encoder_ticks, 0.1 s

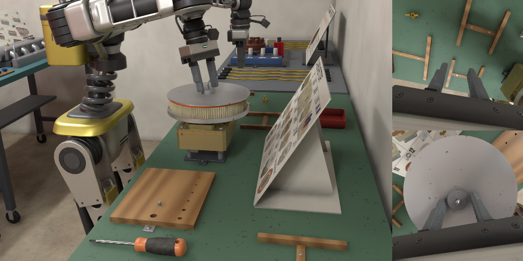R joints 103 5 -100 116 -92 88 -40, 317 15 203, 23 -13 -96, -49 -87 0, 50. L joints 104 79 -106 118 -89 86 -139, 365 348 194, 2 0 -100, 5 -100 0, 40. Torso joints 472. Base. Camera 586 -1163 529, -24 90 -36, 97 24 -4
3222,2105,906,3370,998,3048,1591,50,3230,2948,844,3392,1030,3027,470,40,472,0,0,2048

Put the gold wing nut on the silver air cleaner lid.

3249,2140,944,3385,1040,3069,1558,50,3187,2970,828,3327,990,2966,418,43,472,0,0,2048
